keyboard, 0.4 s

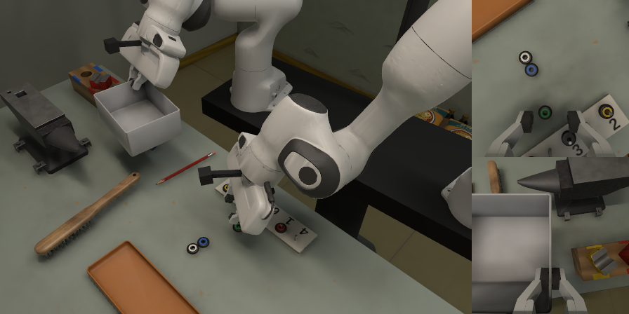R -245 558 838, -48 80 -36, -60 0 80, 3. L -10 668 544, -47 88 -9, -17 1 98, 42. Camera 729, 0 69 72, 100 0 0

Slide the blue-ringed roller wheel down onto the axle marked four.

R> x3 L> a40 f13 s37 k1 q6 j5
